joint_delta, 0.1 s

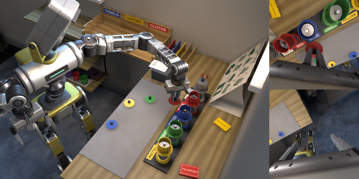R joints 118 64 -83 129 -59 106 -109, 287 -227 348, 0 0 -100, 0 -100 0, 110. L joints 74 64 -67 83 82 -97 -11, 474 414 187, 0 -1 -100, -47 -88 1, 14. Torso joints 463. Base. Camera 994 -350 1209, -50 47 -73, 69 72 -2

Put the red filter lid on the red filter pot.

R502499501497502502500500 L547484481375490490393495 T498 B500500500
